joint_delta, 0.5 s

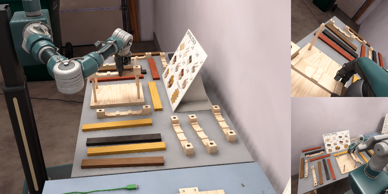R joints 65 70 -61 121 108 -68 -38, 406 -151 164, -2 2 -100, 11 99 2, 22, tips 15 30 124, 24 66 125, 5 66 125, -10 42 56, -22 41 51. Torso joints 660. Base. Camera 243 -1647 796, 16 88 -46, 98 -20 -5

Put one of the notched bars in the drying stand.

R410494438478429601435485t503531487i498483494m500483493r500501500l500500500
